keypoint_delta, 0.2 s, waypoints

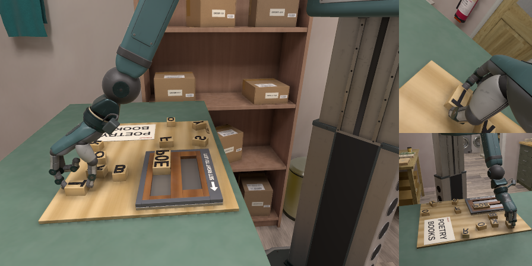R -269 325 483, 0 99 -10, -100 -1 -9, 24, tips 16 19 124, 15 72 125, 6 44 71. Base. Camera 359, 0 39 92, 100 0 0

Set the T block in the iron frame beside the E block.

R501500487484501526514502521t500506499i501494499m500500497 B500500500
